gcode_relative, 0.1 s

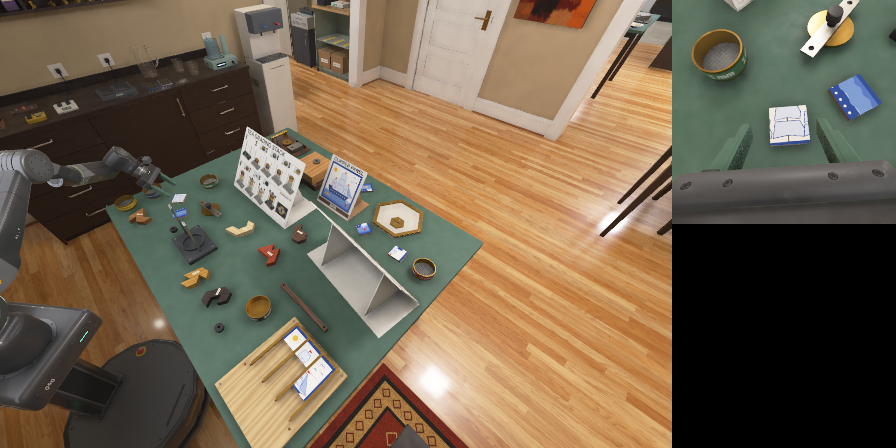R 82 742 883, 60 10 -79, 16 -99 0, 74. Base. Camera 969 -181 1728, -8 67 -73, 99 10 -1

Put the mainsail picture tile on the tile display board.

G91 G1 X5.2 Y-0.1 Z-11.3 A0.2 B0.4 C-0.5 S73.9
